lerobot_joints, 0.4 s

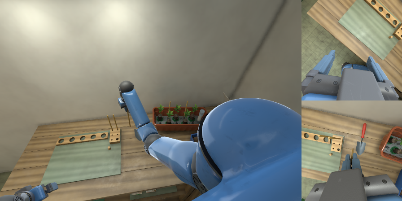R joints 8 34 87 0 -105 0, 658 -300 322, 26 -4 -97, -14 -99 0, 8. L joints 1 0 133 1 -108 -1, 469 221 312, 42 0 -91, 0 -100 0, 94. Torso joints 825. Base. Camera 95 -52 956, 57 -46 -68, -62 -78 0
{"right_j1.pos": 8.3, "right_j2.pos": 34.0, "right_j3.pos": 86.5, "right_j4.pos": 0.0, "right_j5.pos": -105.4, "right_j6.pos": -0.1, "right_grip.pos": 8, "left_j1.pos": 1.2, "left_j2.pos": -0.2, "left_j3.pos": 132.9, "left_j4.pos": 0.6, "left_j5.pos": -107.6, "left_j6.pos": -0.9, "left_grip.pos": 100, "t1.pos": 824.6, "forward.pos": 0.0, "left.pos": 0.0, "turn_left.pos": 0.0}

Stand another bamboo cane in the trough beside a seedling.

{"right_j1.pos": 17.8, "right_j2.pos": 30.1, "right_j3.pos": 95.0, "right_j4.pos": 0.1, "right_j5.pos": -109.4, "right_j6.pos": -0.2, "right_grip.pos": 0, "left_j1.pos": 1.2, "left_j2.pos": -0.2, "left_j3.pos": 132.9, "left_j4.pos": 0.6, "left_j5.pos": -107.6, "left_j6.pos": -0.9, "left_grip.pos": 100, "t1.pos": 824.6, "forward.pos": 0.0, "left.pos": -0.1, "turn_left.pos": 0.0}
